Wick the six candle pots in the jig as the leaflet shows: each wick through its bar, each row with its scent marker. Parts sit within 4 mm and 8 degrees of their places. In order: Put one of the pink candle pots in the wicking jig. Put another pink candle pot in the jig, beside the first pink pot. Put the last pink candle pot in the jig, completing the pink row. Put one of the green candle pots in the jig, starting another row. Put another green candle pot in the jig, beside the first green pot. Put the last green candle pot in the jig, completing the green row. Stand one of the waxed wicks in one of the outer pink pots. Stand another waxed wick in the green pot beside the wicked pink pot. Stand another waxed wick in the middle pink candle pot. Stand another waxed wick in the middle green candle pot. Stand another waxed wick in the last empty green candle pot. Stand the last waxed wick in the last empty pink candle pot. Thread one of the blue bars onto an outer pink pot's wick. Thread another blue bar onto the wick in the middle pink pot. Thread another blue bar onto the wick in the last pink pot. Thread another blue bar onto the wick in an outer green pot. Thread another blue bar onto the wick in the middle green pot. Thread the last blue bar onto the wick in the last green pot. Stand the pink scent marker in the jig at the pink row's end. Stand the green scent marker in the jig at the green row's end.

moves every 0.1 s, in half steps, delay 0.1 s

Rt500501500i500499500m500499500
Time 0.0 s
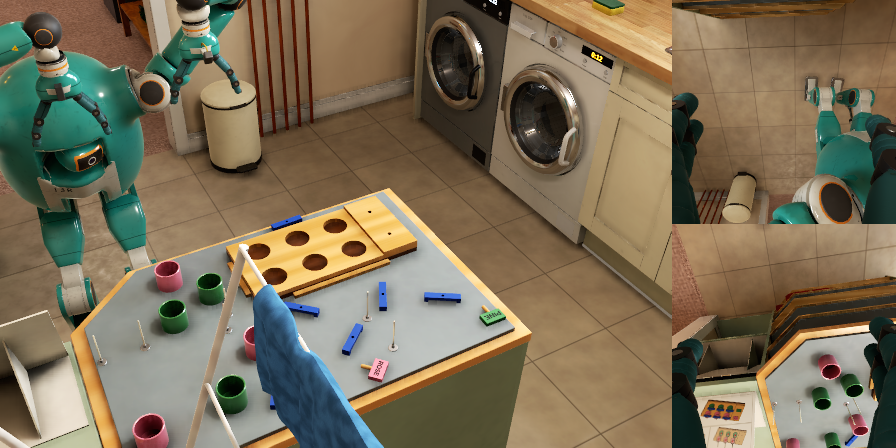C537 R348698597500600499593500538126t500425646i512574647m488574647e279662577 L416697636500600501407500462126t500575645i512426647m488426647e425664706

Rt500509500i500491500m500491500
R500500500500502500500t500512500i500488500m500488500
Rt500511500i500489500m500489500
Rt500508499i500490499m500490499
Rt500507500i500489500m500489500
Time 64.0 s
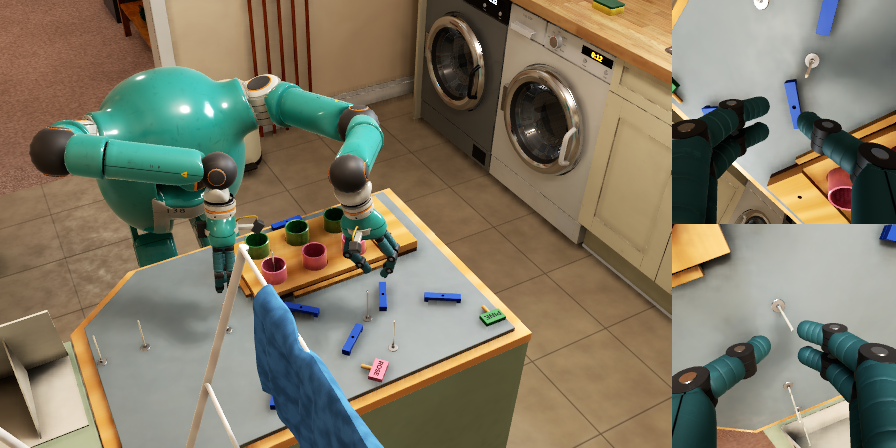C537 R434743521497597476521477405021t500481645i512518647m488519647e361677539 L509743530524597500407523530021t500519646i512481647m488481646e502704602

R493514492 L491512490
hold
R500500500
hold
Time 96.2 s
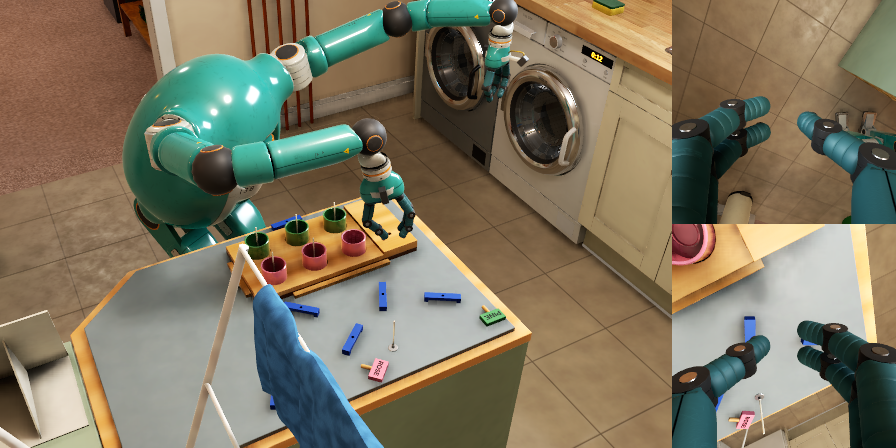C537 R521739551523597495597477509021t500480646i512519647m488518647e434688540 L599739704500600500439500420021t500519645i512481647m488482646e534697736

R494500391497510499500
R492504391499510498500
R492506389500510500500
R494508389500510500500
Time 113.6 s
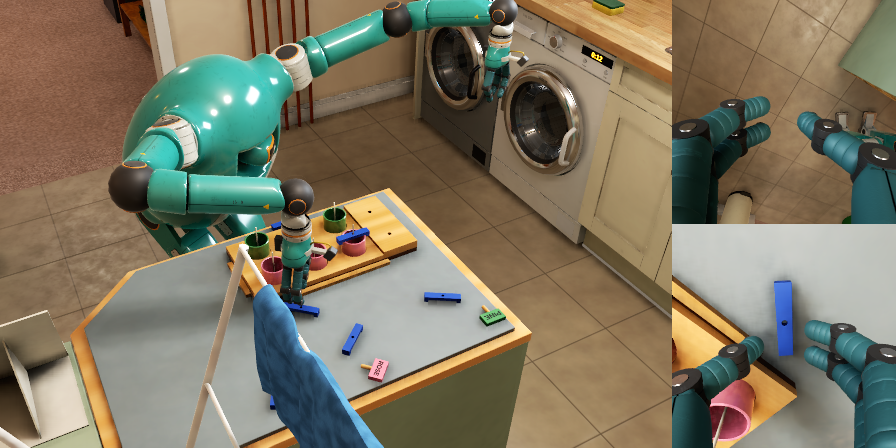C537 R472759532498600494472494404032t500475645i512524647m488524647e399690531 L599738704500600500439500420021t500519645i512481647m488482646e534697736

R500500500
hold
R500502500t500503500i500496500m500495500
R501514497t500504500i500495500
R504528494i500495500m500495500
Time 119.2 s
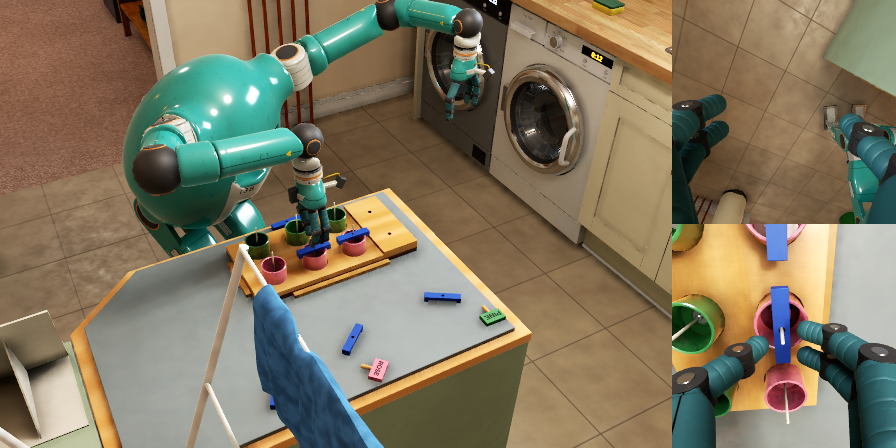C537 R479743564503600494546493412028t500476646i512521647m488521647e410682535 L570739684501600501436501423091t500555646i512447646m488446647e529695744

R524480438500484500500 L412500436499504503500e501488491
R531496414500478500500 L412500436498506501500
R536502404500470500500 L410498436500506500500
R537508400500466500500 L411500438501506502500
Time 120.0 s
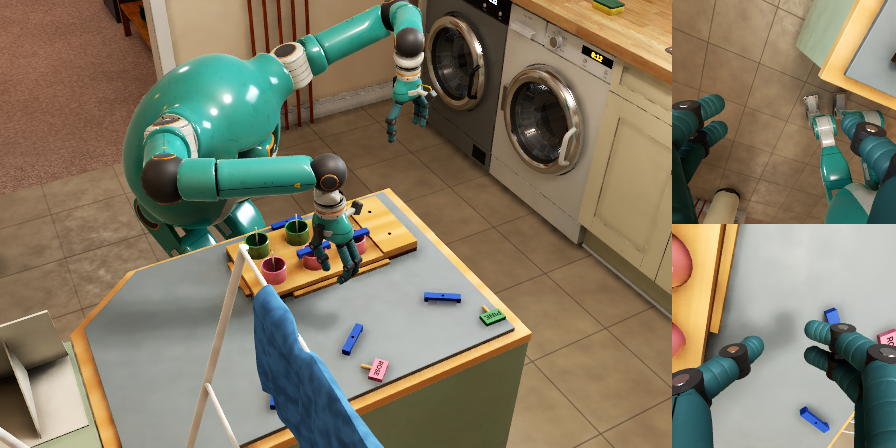C537 R493744527504600497579495439032t500475646i512524647m488524647e416689533 L532739657501600501430501429091t500555646i512446646m488446647e534692730

R534540411497466499500 L413500438498506501500e513484431
R528550430497470499500 L413498438498508501500e508478422
R519556450497476499500 L413500438
R512548471497484499500 L411500438501506502500
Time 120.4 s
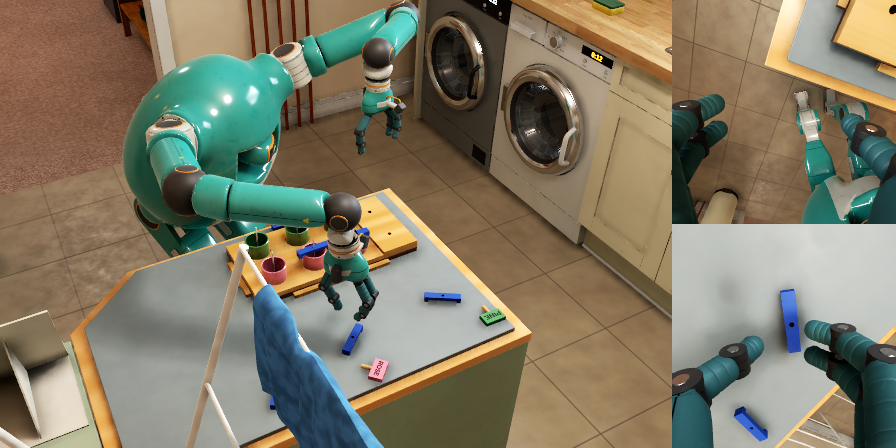C537 R499754511505600498591494458032t500475646i512524647m488524647e424696533 L513739644501600501427501432091t500555646i512446646m488446647e537688713

R505534488499492498500 L413500438501506502500
R501516497 L413502438500506500500
L411506438500506500500e483482402
L413508438498506501500e475484403
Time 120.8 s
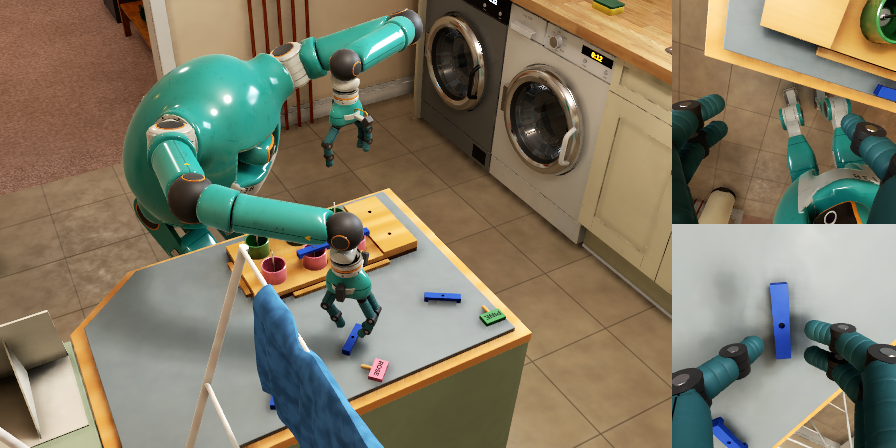C537 R499759510506600498592494461032t500475646i512524647m488524647e424698533 L493739630501600501423502436091t500555646i512446646m488446647e535685691

L413512440498506501500e469488405
L413520440501506502500e462494403
L416526441
L420538442498504501500
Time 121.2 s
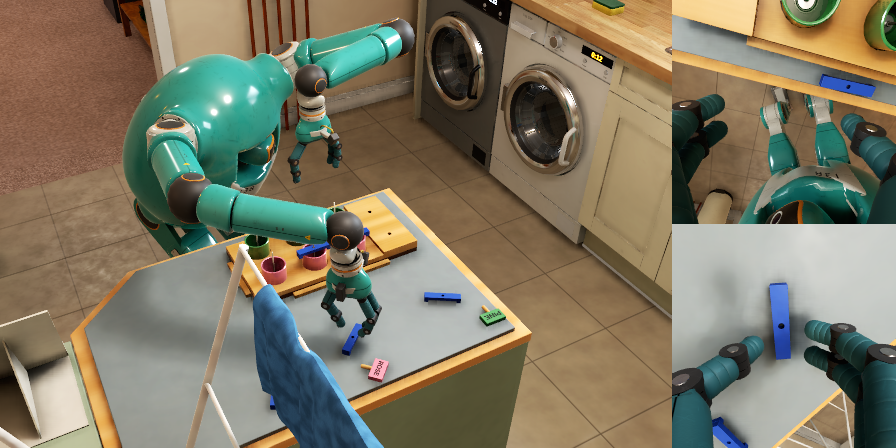C537 R499759510506600498592494461032t500475646i512524647m488524647e424698533 L475743617501600502421502439091t500555646i512446646m488446647e526683670

L426546446498504501500
L443558460498504501500
L462562472
L479550486498502501500
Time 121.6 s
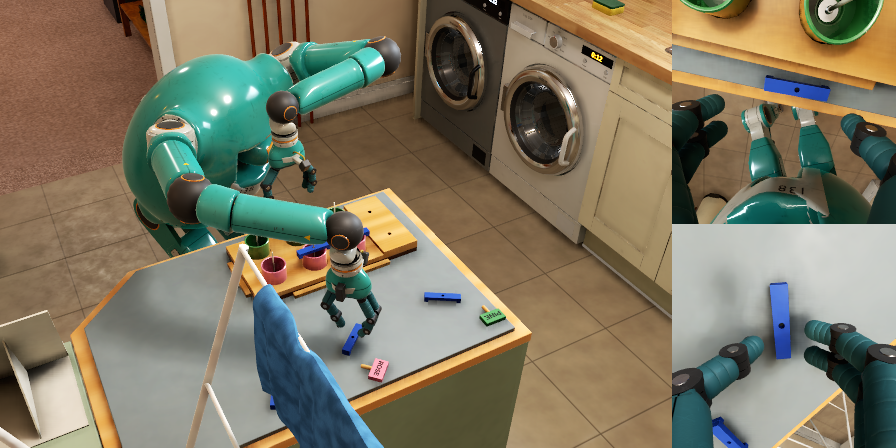C537 R499759510506600498592494461032t500475646i512524647m488524647e424698533 L462755608501600501420501441091t500555646i512446646m488446647e518689655

L492536494
L497518499
L500506500500500500500
hold
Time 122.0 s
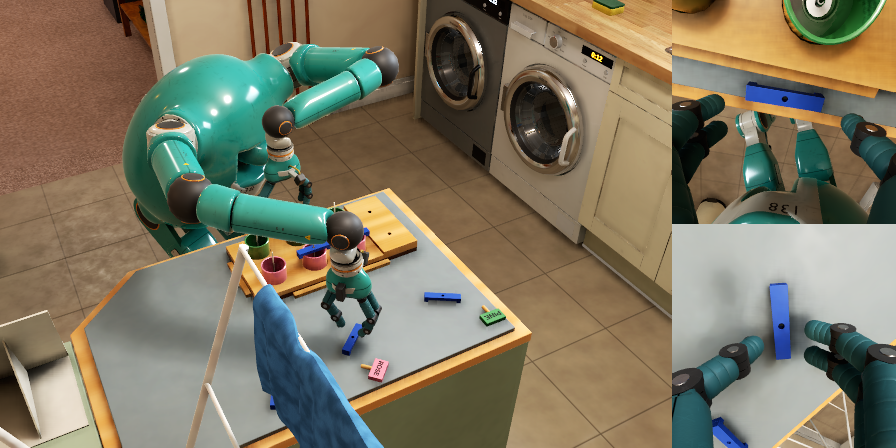C537 R499759510506600498592494461032t500475646i512524647m488524647e424698533 L461760607501600501419501441091t500555646i512446646m488446647e518691653

hold
R501516502t500505500i500496500m500495500e504498501
R501530504i500495500
R501536504t500505500i500495500m500495500
R501534502t500505500i500495500m500495500
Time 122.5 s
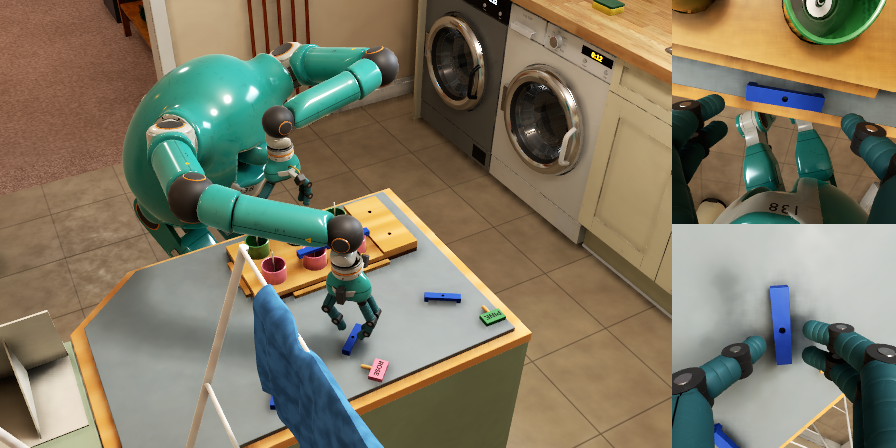C537 R499763510506600498592494461024t500479646i512521647m488520647e424699533 L461760607501600501419501441091t500555646i512446646m488446647e518691653

R500524500t500505500i500495500m500495500
R500514500t500505500i500495500m500495500
R500508500t500505500i500495500m500494500
Rt500503500i500495500m500494500
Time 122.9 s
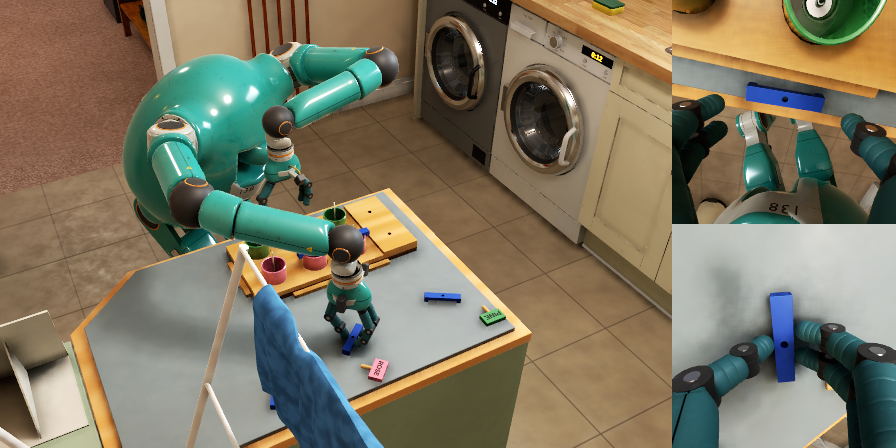C537 R500768510506600498592494461014t500484646i512516647m488515647e425701532 L461760607501600501419501441091t500555646i512446646m488446647e518691653

Rt500502499i500499499m500498499
Rt500506497i500496498m500495497
Rt500510495i500493497m500493496
R500498500t500512495i500492497m500491496
R500486500t500511496
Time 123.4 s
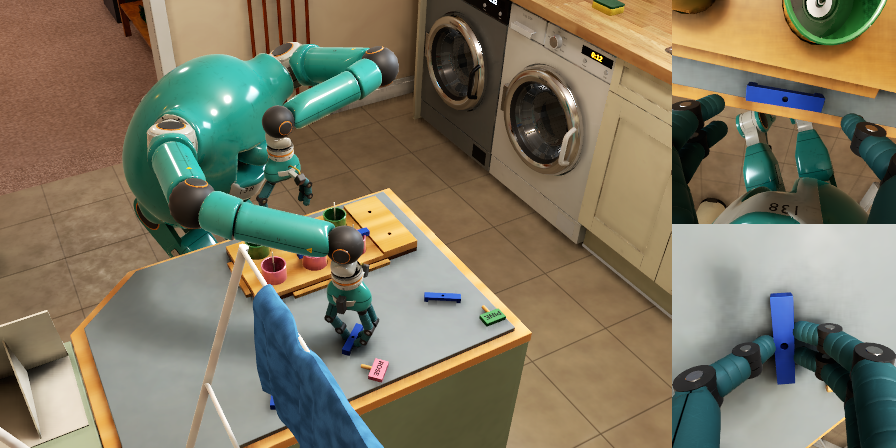C537 R500768510506600498592494461012t500486645i512515646m488514646e425701532 L461760607501600501419501441091t500555646i512446646m488446647e518691653

R499472503500502500500t500510496
R492452507500510500500i500492497
R482434516501518502500
R465430534501524502500
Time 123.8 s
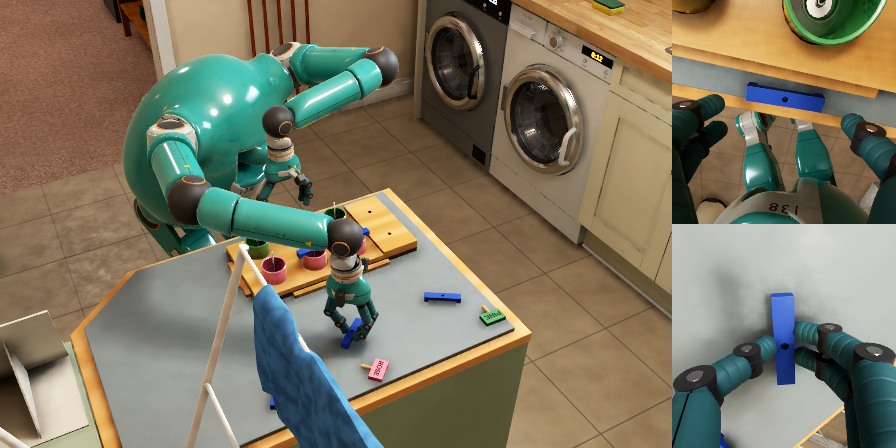C537 R498760511506600497590494457011t500486645i512515646m488514646e422697532 L461760607501600501419501441091t500555646i512446646m488446647e518691653

R448436553500530500500e437458495
R436448563500536500500e427460496
R431462566503536501500
R428474569503536501500
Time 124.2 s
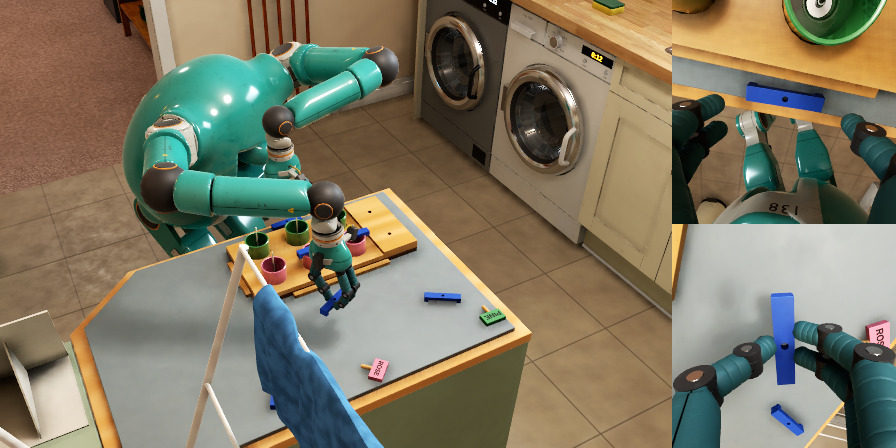C537 R487747523505600495577493437011t500486645i512514646m488514646e407689531 L461760607501600501419501441091t500555646i512446646m488446647e518691653

R428480569503538501500
R425486573503536501500
R425490573503534501500
R431494566501528502500
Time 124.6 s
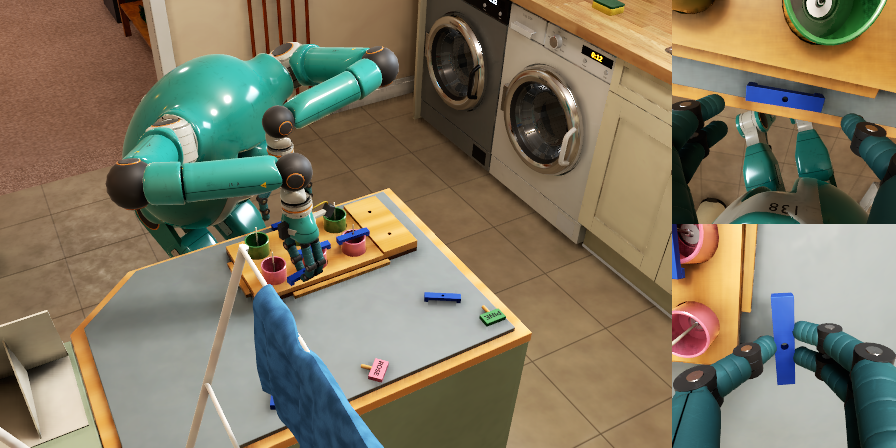C537 R471743538504600495558493419011t500486645i512514646m488514646e393689531 L461760607501600501419501441091t500555646i512446646m488446647e518691653

R443498556501522502500
R460500540503514501500
R474500525503508501500
R487500513
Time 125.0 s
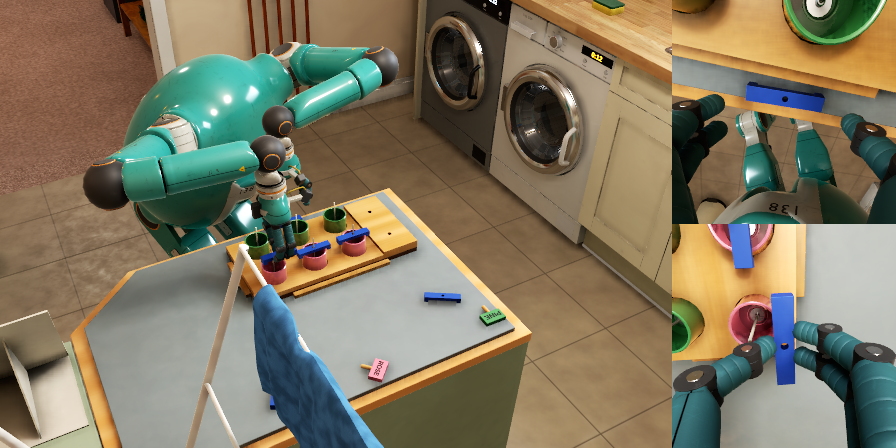C537 R460743548503600494546493411011t500486645i512514646m488514646e386689532 L461760607501600501419501441091t500555646i512446646m488446647e518691653

hold
hold
hold
R492504515
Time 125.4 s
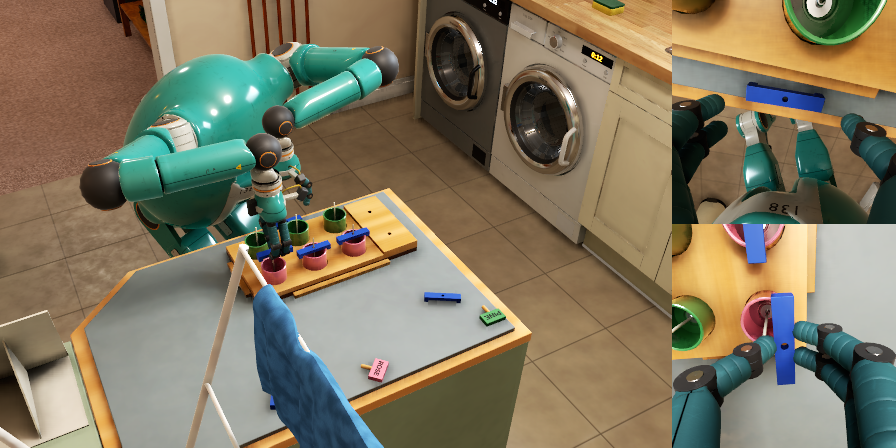C537 R459743549503600495545494411011t500486645i512514646m488514646e385689532 L461760607501600501419501441091t500555646i512446646m488446647e518691653

R486508528499498498500
R488508521
R496508508e497494503
R500510500
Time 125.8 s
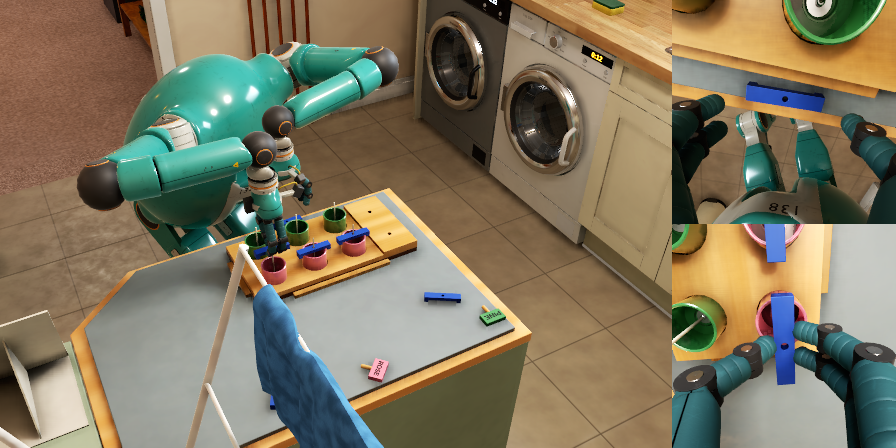C537 R457745553504600494546493411011t500486645i512514646m488514646e384689532 L461760607501600501419501441091t500555646i512446646m488446647e518691653

R500512500
R498518501
R500522500
R500526500
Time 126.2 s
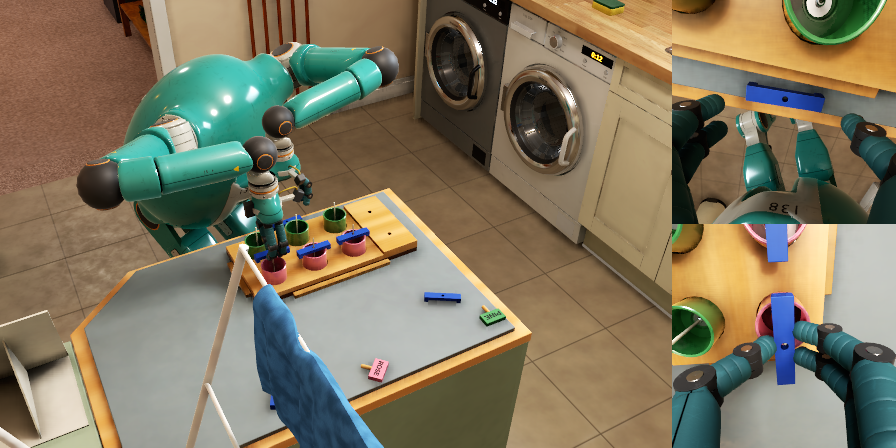C537 R457748553504600494546493411011t500486645i512514646m488514646e384689532 L461760607501600501419501441091t500555646i512446646m488446647e518691653

R500530500
R500528500
R500522500
R500512500
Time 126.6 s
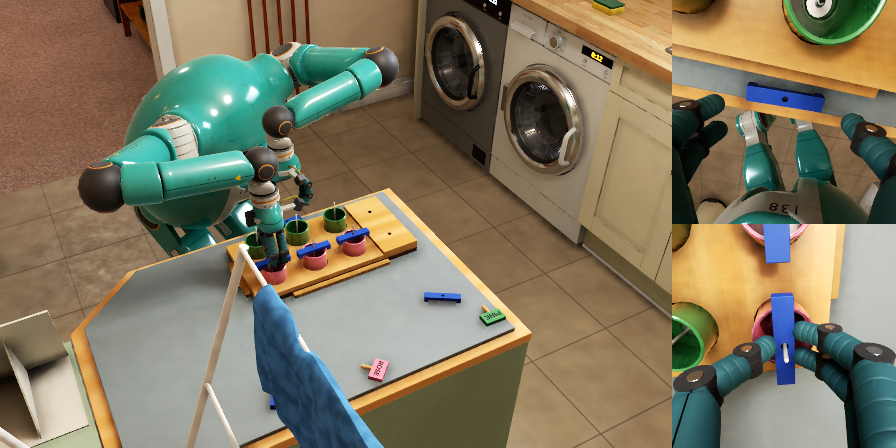C537 R457754553504600494546493411011t500486645i512514646m488514646e384691532 L461760607501600501419501441091t500555646i512446646m488446647e518691653

R500504500
hold
hold
Rt500505499i500496499m500496499 L499518503t500494500i500506500m500508500
R500498500t500499500i500499500m500499500 L499536503m500510500
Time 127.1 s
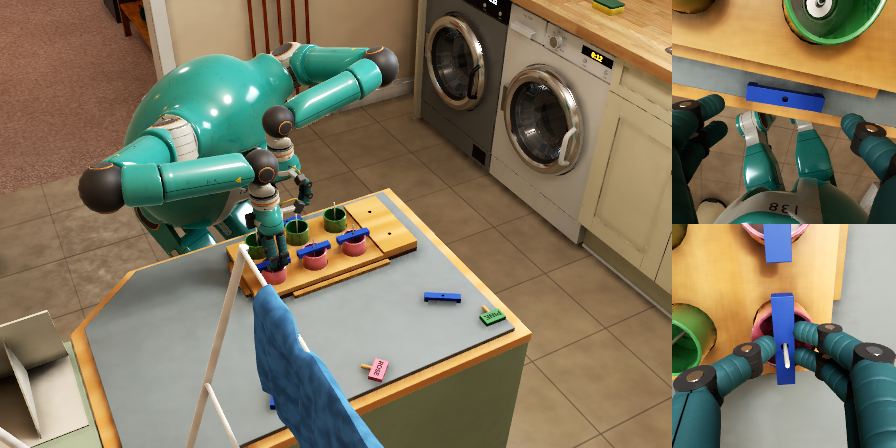C537 R457754553504600494546493411011t500486645i512514646m488514646e384691532 L461760607501600500419501441091t500555646i512446646m488446647e518692653

R500494500t500498500i500502500m500502500 L499544503m500505500
R500490500t500498500i500503500m500503500 L499540503i500506500m500505500
R500478500t500497500i500504500m500504500 L499528503i500505500e498512494
R502464499t500492500i500508500m500508500 L500518500500498500500t500499500e499502498
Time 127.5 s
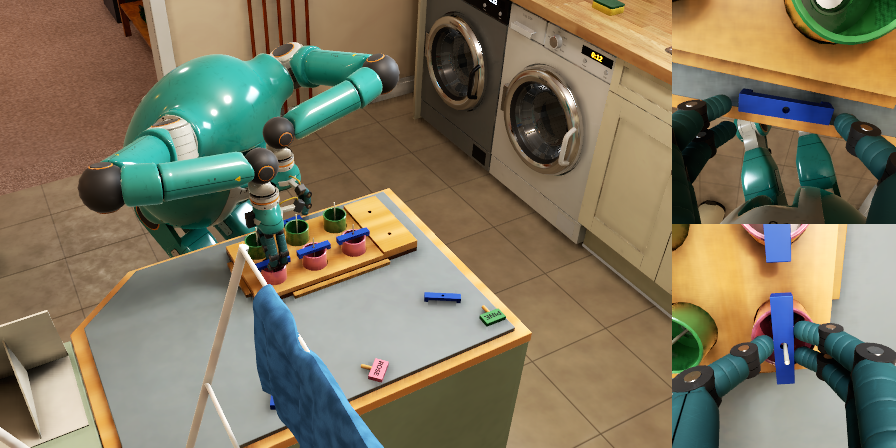C537 R457753553504600494546493411016t500483646i512517646m488516647e384690532 L460769608501600501419501441078t500549646i512453646m488454647e518697652

R502450499 Lt500497500
R501446496500498500500 Lt500496500
R504460465500492500500 Lt500498500i500503500m500502500
R506480433500482500500t500499500 Lt500494500i500507500m500506500
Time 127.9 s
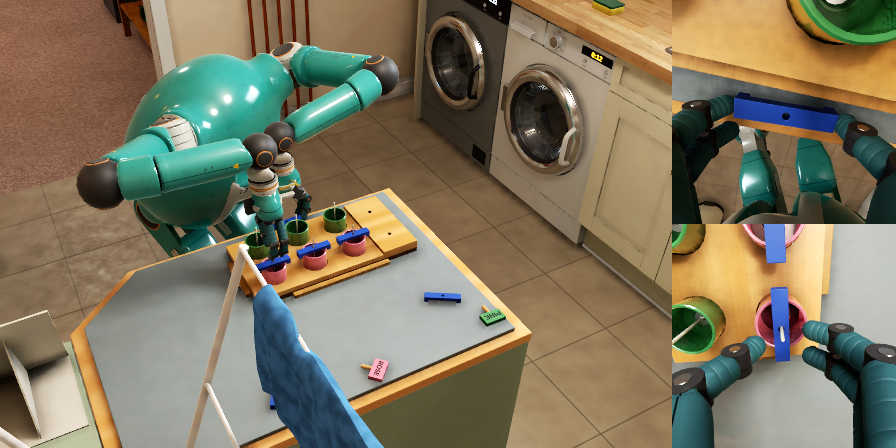C537 R457742552504600494547493412030t500476646i512523647m488523647e383689533 L460770608501600501420501441075t500547646i512455646m488456647e518696651

R508492407501472502500 Lt500490500i500510500m500509500
R509498396498466501500
R507502397498462501500 L502490499
R507504403500462500500 L502474499t500498500i500507500m500499500
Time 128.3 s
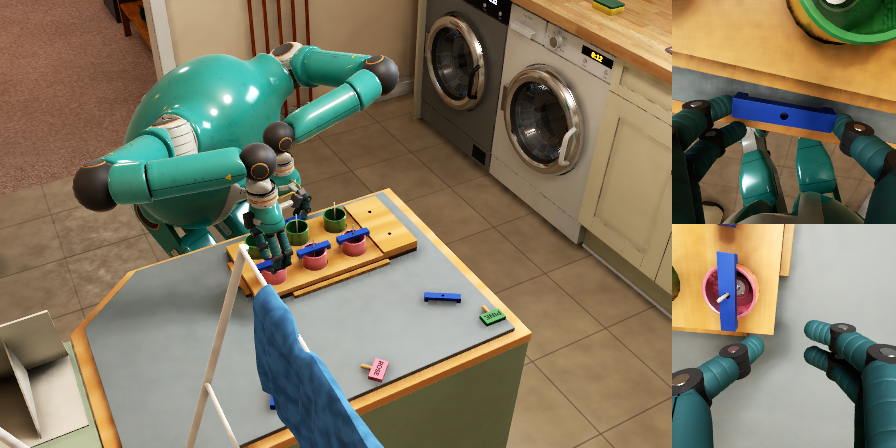C537 R459741532504600496565494424031t500475646i512524647m488524647e382691532 L460770608501600501420501441069t500545646i512455646m488464647e518696652

R508504407498462501500 L502452499500502500500t500501500i500505500m500495500
R507504410498460501500 L504434499
R507508412498460501500e520498498 L513418496500502500500
R507512412497460499500e526500496 L523410495500502500500t500498500i500505500m500499500
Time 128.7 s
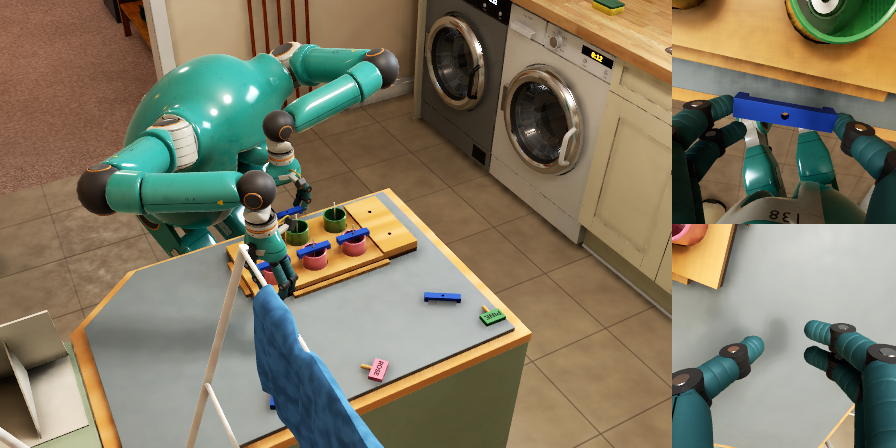C537 R460742512504600498584495445031t500475646i512524647m488524647e386692531 L461758607501600501419501441072t500547646i512456647m488460647e518689655

R507514412497460499500e532500496 L542416488500504500500t500494500i500507500m500503500
R507520410498462501500 L562432482t500492500i500508500m500504500
R506528408497462499500 L579460477500502500500m500504500
R507540410497462499500 L589484476500502500500t500494500i500507500m500502500
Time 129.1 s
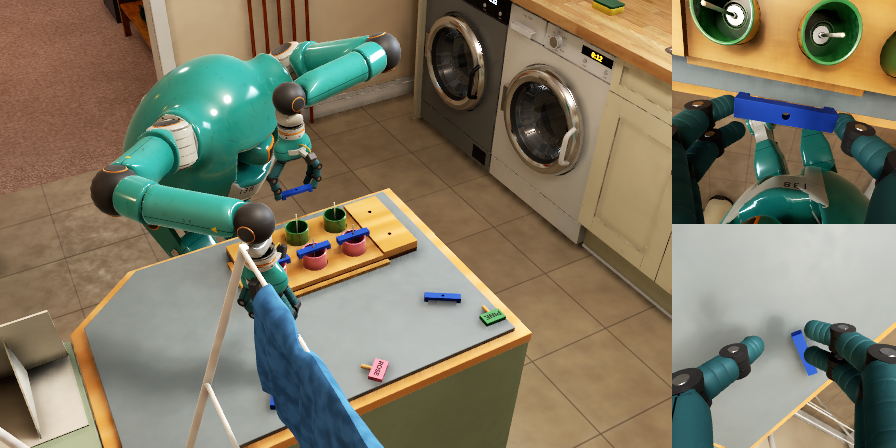C537 R461745493505600499596495471031t500475646i512524647m488524647e394693530 L472742604501600500418501443070t500546646i512456647m488462647e521685661

R505552425497466499500 L583502477500502500500t500496500i500507500m500499500
R503558444498474501500 L569510480500502500500t500497500i500506500e515512514
R502550468498482501500 L546516487t500498500i500505500m500498500
R502536487497488499500 L527516493m500498500
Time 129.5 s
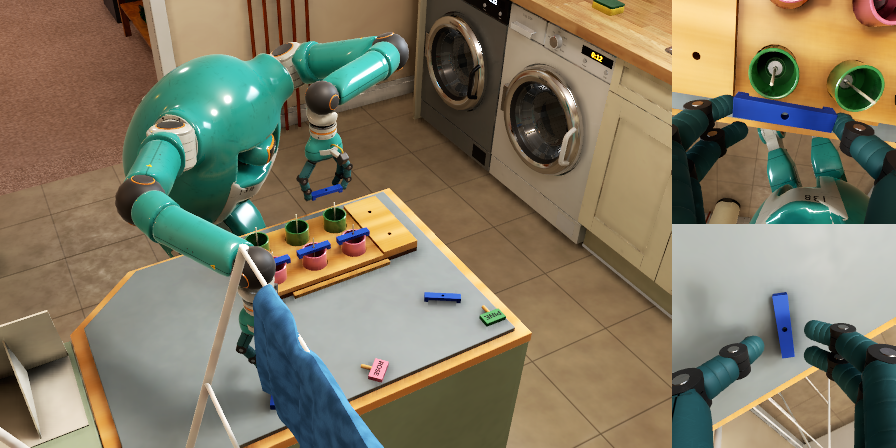C537 R462757479505600500600495493031t500475646i512524647m488524647e403698529 L488743600500600501417501444070t500546646i512456647m488463647e525688664

R499520498 L511510496t500499500m500498500
hold
Lt500497500i500506500
Lt500495500i500507500m500501500
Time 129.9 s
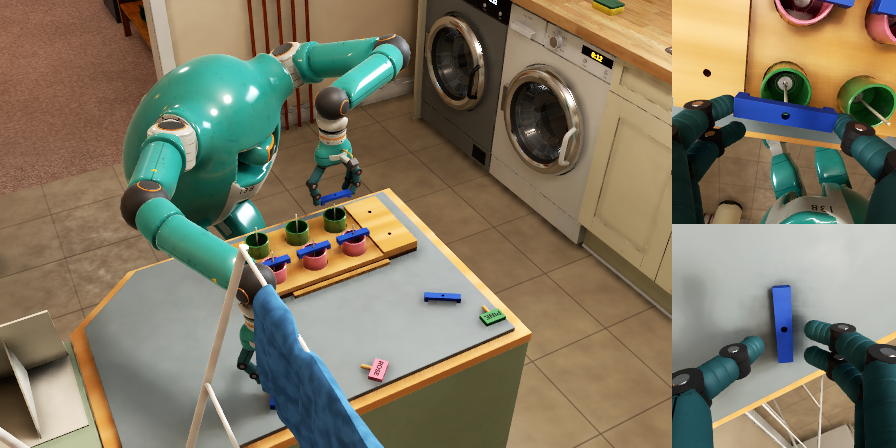C537 R462760478506600500600494497031t500475646i512524647m488524647e403699528 L490744599501600501417501444072t500547646i512456647m488461647e526689665

L498502501t500494500m500502500
L497510503499500496500
L497520505
L497520503499500498500t500496500
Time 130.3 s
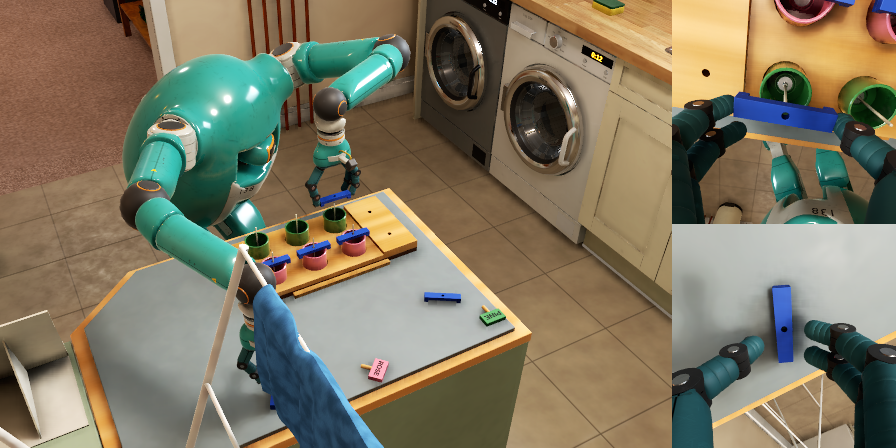C537 R462760478506600499600494497031t500475646i512524647m488524647e403699528 L490746600502600500417502444070t500546646i512456647m488462647e526689665

L500516500t500497500i500506500m500499500
L500516500i500505500
L500520500t500498500m500498500
L500528500
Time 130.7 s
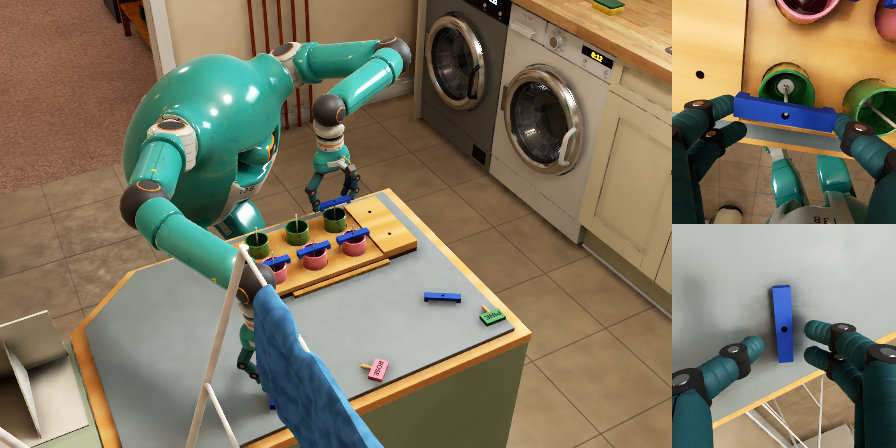C537 R462760478506600499600494497031t500475646i512524647m488524647e403699528 L490750600503600500417502444071t500547646i512456647m488462647e526691664

L500532500m500499500
L500528500t500496500i500506500m500501500
L500522500t500494500i500507499m500502500
L500514500
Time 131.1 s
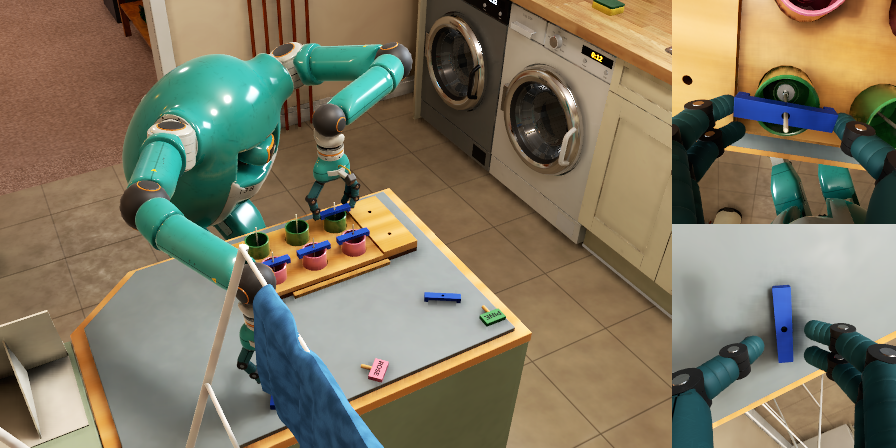C537 R462760478506600499600494497031t500475646i512524647m488524647e403699528 L490756600503600500417502444071t500547646i512456647m488461647e527695664

hold
Lt500496500i500506500
Lt500497500m500499500
R502502499t500504500i500496500m500496500 Lt500498500i500504500
R502514499t500505500i500495500m500495500 Lt500499500i500501500m500499500
R503526501t500505500m500495500 L500500500t500501500i500499500
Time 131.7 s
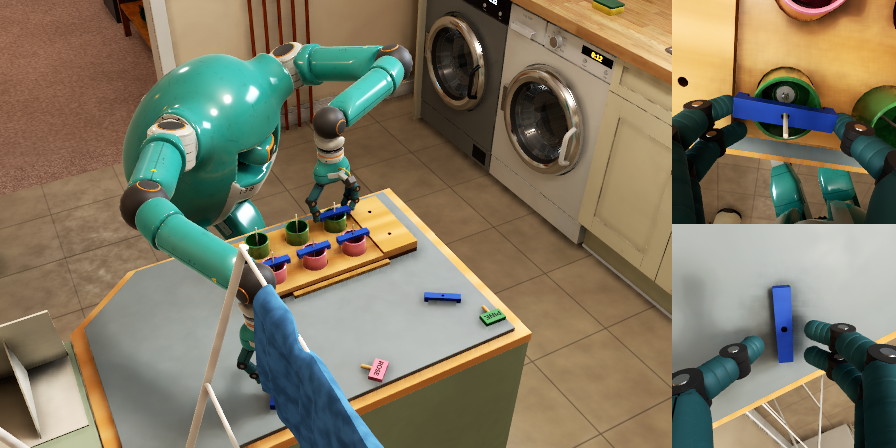C537 R462761478506600499600494497029t500477646i512523647m488522647e403700528 L490757600503600500417502444071t500547646i512456647m488462647e527695664

R503530501t500505500i500495500m500495500 L500498500t500502500i500498500m500498500
R503528501t500505500i500495500m500495500 L500494500t500503500i500497500m500496500
R500522500t500505500i500495500m500495500 L500482500t500504500i500496500m500495500
R500514500t500505500i500495500m500495500 L500468500t500508500i500492500m500485500
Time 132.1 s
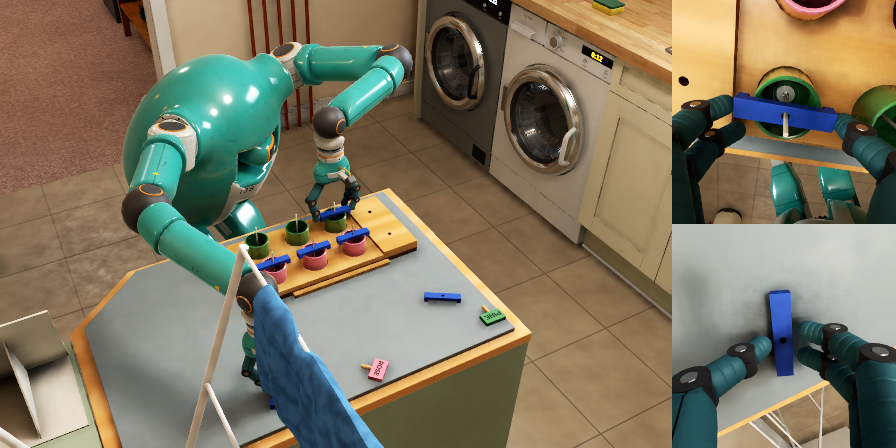C537 R463767478506600500600494497017t500483646i512517647m488517647e403702528 L490756600503600500417502444075t500549646i512453647m488460647e527694664

Rt500505500i500495500m500495500 L500448500t500505500m500487500
Rt500502499i500498499m500498499 L503436503
Rt500506497i500496498m500495498 L513442521
Rt500510495i500493497m500492497 L527460544e518476551
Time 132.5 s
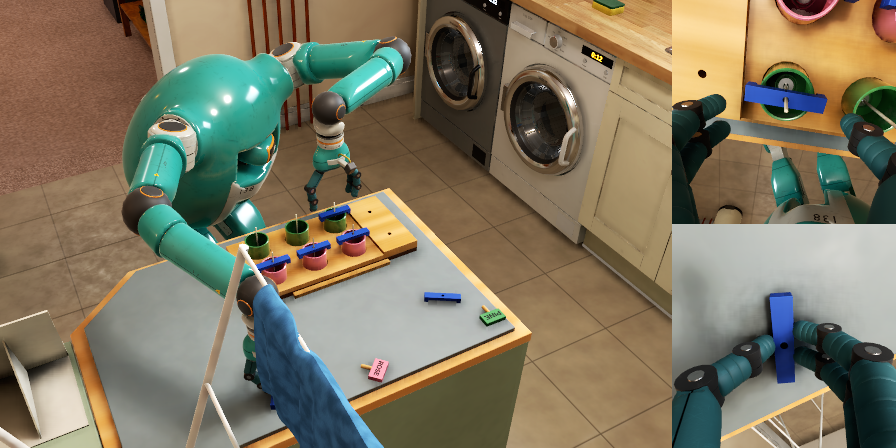C537 R463768478506600499600494497013t500485646i512515647m488515647e403702528 L490744600503600500417502444091t500555646i512447647m488447647e527688667

Rt500511495i500492497m500492497 L542476564e529484570
R500498500500498500500m500491497 L550486578501500502500e534494586
R500488500i500492497 L553492586
R501472502501494502500 L555496585
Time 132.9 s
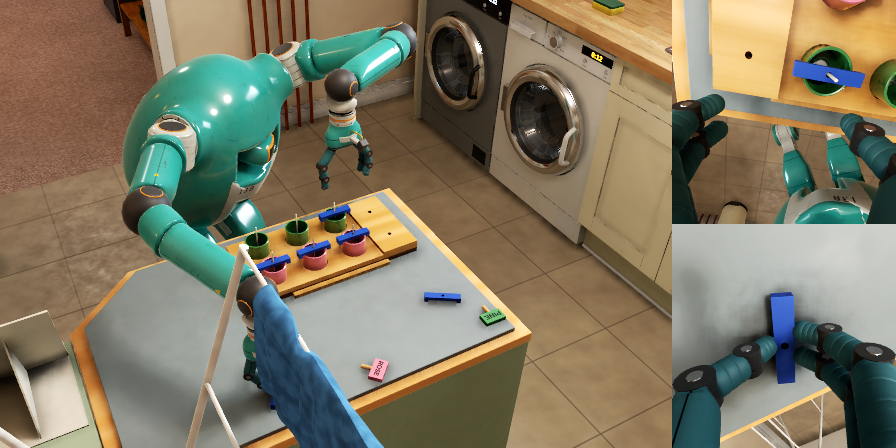C537 R463768478506600500600494498011t500486645i512515646m488514647e403702528 L500740615502600499417501444091t500554646i512446647m488446647e534687684

R501448510501484502500 L555496585501500502500
R503430522500474500500e489470506 L552498584
R504422545498464501500e477460507 L547498575
R505424568499454503500 L540500565
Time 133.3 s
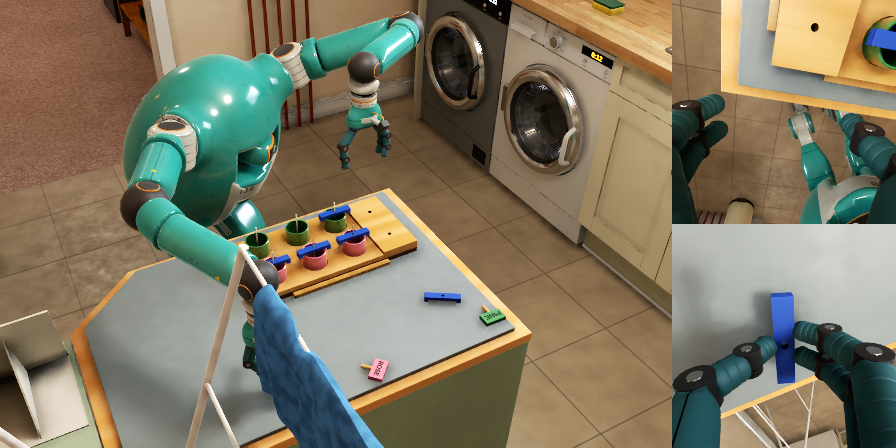C537 R463755481506600500599494512011t500486645i512514646m488514647e401696529 L511739633501600499417500444091t500554646i512446647m488446647e537689705

R507438586501446502500 L530500547503500501500
R508452596501442502500 L520500529
R508468603501440504500 L508500512
R509476606501438504500 L501500504
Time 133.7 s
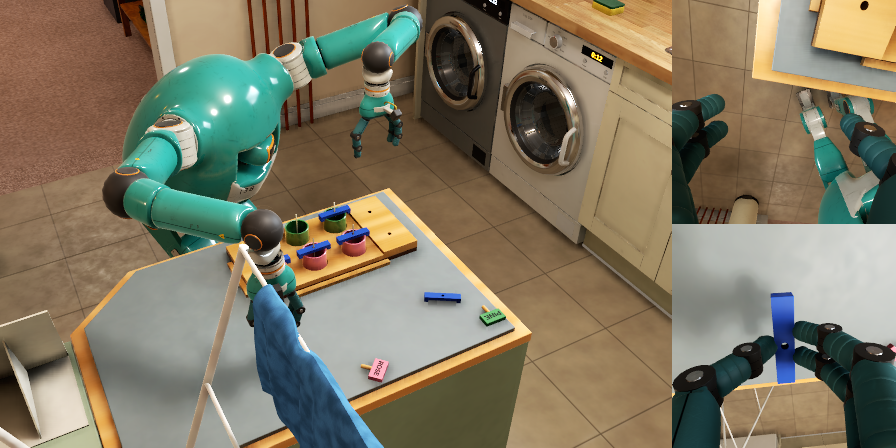C537 R464743500504600501586496551011t500486645i512514646m488514647e394692530 L517739642500600500417500444091t500554646i512446647m488446647e537690714

R510484608503436501500
R508490609503436501500
R507496607503436501500e499486504
R508498604504436501500e508486504
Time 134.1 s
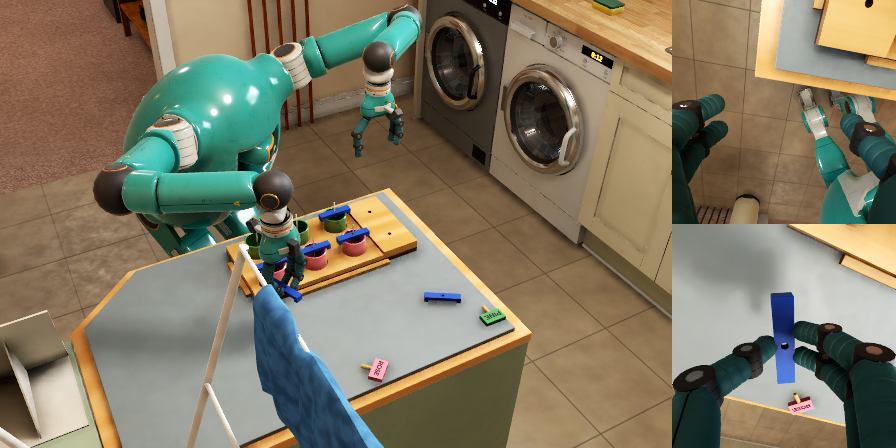C537 R466740524502600502553498585011t500486645i512514646m488514647e391690531 L517739642500600500417500444091t500554646i512446647m488446647e537690713

R510500608504436501500
R508502609503438501500
R508502609504440501500
R508502609504440501500
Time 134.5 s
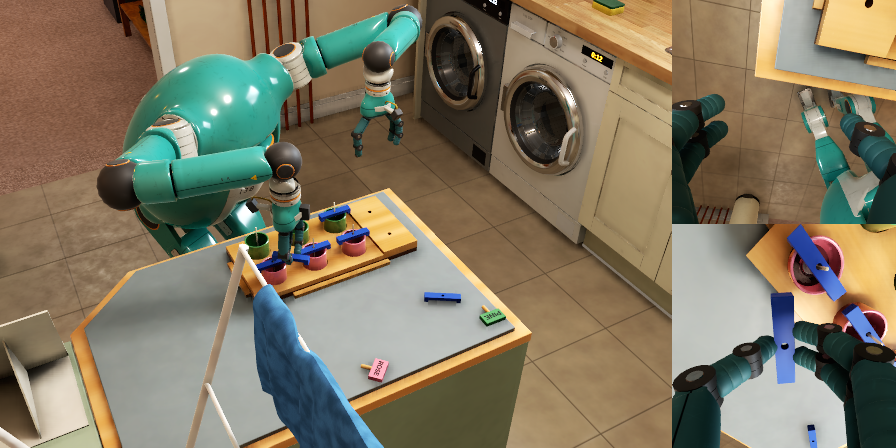C537 R468740547500600503509497600011t500486645i512514646m488514647e396688531 L517739642500600500417500444091t500554646i512446647m488446647e537690713

R508504611504444501500
R508504609504450501500e551484509
R506506597504458499500e548482512
R505508580504468499500
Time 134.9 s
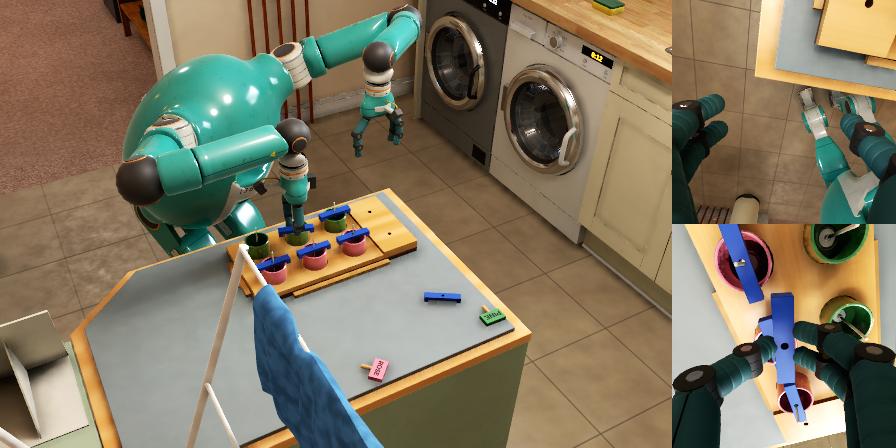C537 R470741570498600504469495595011t500486645i512514646m488514647e407685533 L517739642500600500417500444091t500554646i512446647m488446647e537690713

R503512556502478499500
R502512533502488499500
R500508515
R500502506503498501500
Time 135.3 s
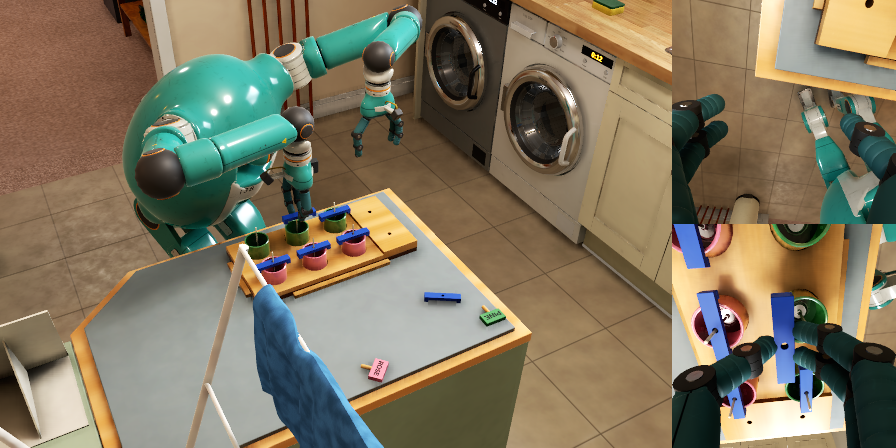C537 R471743581497600505456494589011t500486645i512514646m488514647e412685534 L517739642500600500417500444091t500554646i512446647m488446647e537690713

hold
R502500499500500500500
R498500501
R490502516502500499500
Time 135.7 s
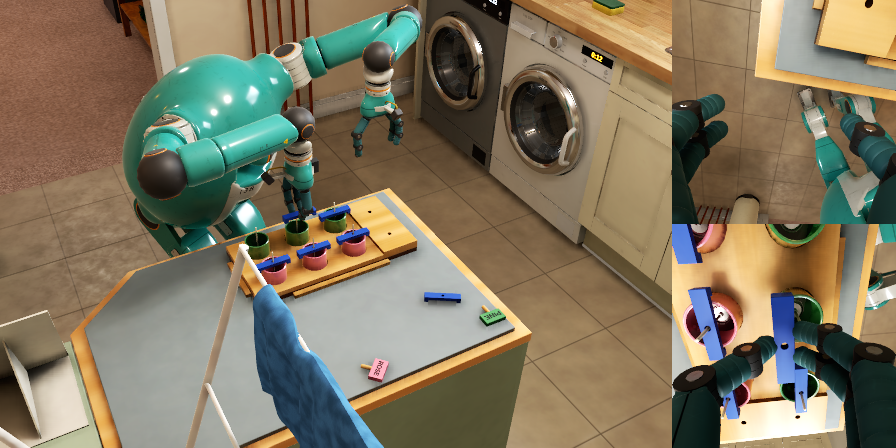C537 R471743581497600506455494589011t500486645i512514646m488514647e412685534 L517739642500600500417500444091t500554646i512446647m488446647e537690713

R484504528505498496500
R488506523
R494508508
R498510501
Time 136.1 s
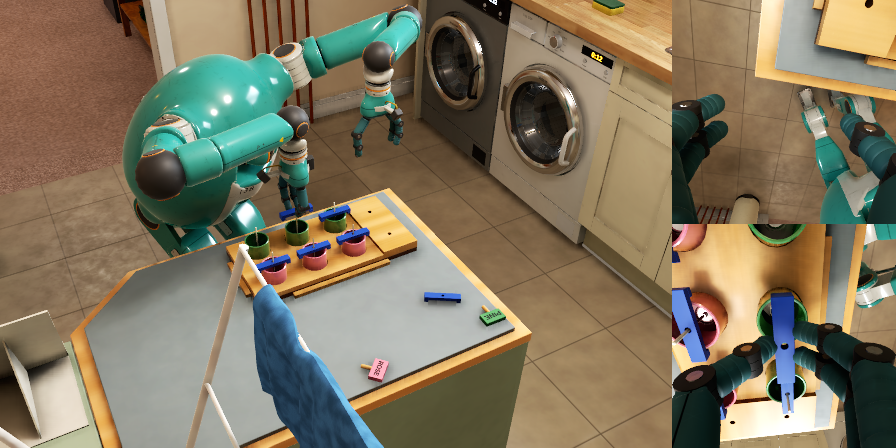C537 R469744586499600508454493589011t500486645i512514646m488514647e412685534 L517739642500600500417500444091t500554646i512446647m488446647e537690713

R500512500
R500516500
R500522500
R500528500
